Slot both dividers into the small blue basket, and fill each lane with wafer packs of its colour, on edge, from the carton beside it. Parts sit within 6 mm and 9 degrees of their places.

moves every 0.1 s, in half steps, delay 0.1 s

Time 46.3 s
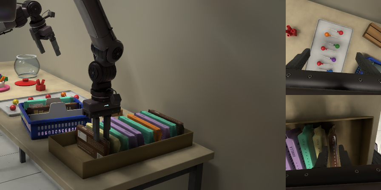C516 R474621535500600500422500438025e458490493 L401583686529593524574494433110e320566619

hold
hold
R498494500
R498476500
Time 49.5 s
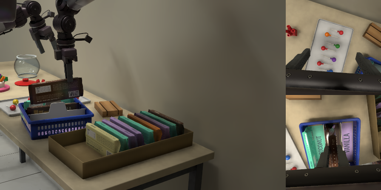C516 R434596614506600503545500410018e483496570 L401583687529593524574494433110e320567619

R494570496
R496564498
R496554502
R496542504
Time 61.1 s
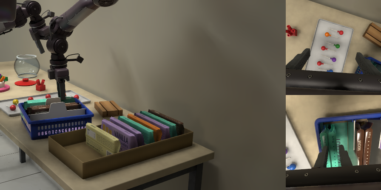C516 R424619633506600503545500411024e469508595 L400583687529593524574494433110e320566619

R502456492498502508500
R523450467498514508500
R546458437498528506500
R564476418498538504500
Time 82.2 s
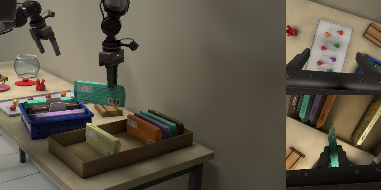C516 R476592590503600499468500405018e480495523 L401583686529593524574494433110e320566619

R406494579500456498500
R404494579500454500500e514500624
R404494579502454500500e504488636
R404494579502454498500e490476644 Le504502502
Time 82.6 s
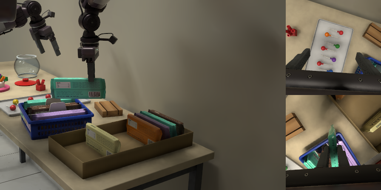C516 R455591607504600500502500400018e485496548 L401583687529593524574494433110e320566619

R408494575500456498500e476482635
R414494574502460498500e467490619
R430498554502468500500e467488591
R453496537502478500500e472480563
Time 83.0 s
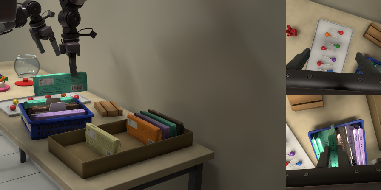C516 R435591624506600502535500406018e480493577 L400584687529593524574494433110e320567619

R478498515500488500500e483488536
R494498502e496498508
Re500498500
R500498498
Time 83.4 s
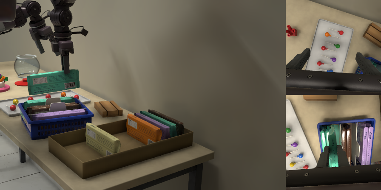C516 R429591630506600503545500411018e476490586 L400583687529593524574494433110e320566619

hold
hold
hold
hold
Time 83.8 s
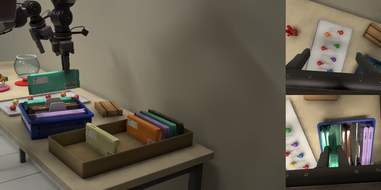C516 R429591630506600503545500411018e476490586 L400583687529593524574494433110e320566619

R500498496
hold
hold
hold
R490516496
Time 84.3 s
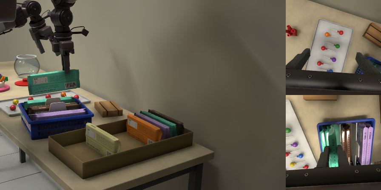C516 R429591629506600503545500411018e477490586 L401583687529593524574494433110e320566619

R484538492
R484556492
R488568494
R494570496
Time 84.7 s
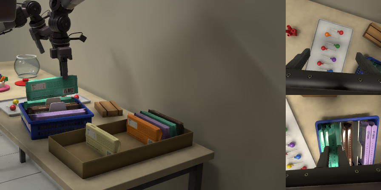C516 R427598628506600503545500411018e475495588 L400583687529593524574494433110e320566619

R498566496
R498554500
R496542504
R496532502
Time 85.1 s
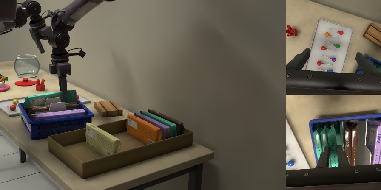C516 R426613628506600503545500411018e473504590 L401583687529593524574494433110e320566619

R496524500e492512508
R498512500e494502508
hold
hold
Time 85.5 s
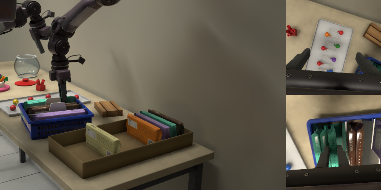C516 R426619629506600503545500411018e471507591 L400583687529593524574494433110e320566619

hold
R498498498502500498510
R498500498502500498506
R498500498500500500500
hold
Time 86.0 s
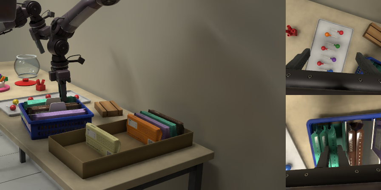C516 R426619629507600504545500411018e471507592 L401583687529593524574494433110e320566619

hold
hold
R498484498498500502500
R498462498496500506500
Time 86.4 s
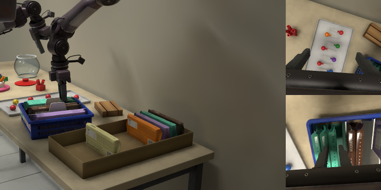C516 R426619629507600504545500411024e471507592 L401583687529593524574494433110e320566619

R516450486496508510500
R553454466498524510500
R584468446498536506500
R600486437500540502500
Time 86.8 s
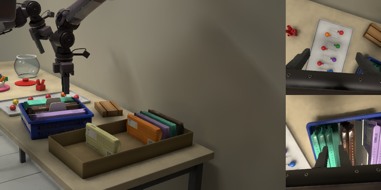C516 R431610626501600501537500407024e477501583 L400583687529593524574493433110e320566619

R606498435500542500500e531478395
R606502435500544500500
R606502437500544500500
R606502437498544500500
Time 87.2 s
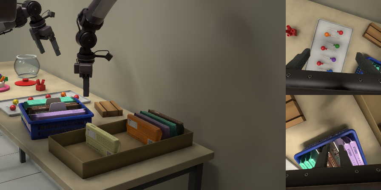C516 R454609612500600501506501400024e485497558 L401583686529593524574494433110e320566619

R606502437498544500500
R606502437500544498500e490502416
R606500437500544498500
R604500435500544500500
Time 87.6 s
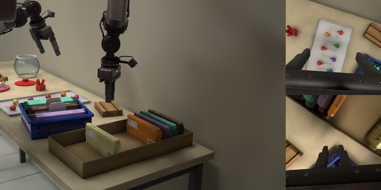C516 R478609598500600501472500404024e484496537 L401583686529593524574494433110e320566619

R604500437500544500500
R604502437498544498500
R604500439498542498500
R600500441500542500500
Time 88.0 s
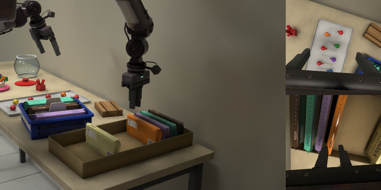C516 R502610583500600500441500419024e481496527 L401583686529593524574494433110e320566619

R586500448500536500500
R561498462500526498500
R535498477500516498500
hold
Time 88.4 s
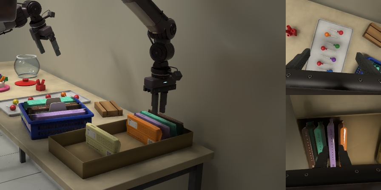C516 R521610572500600500422500438024e481497526 L401583686529593524574494433110e320566619

R500496500
hold
hold
hold
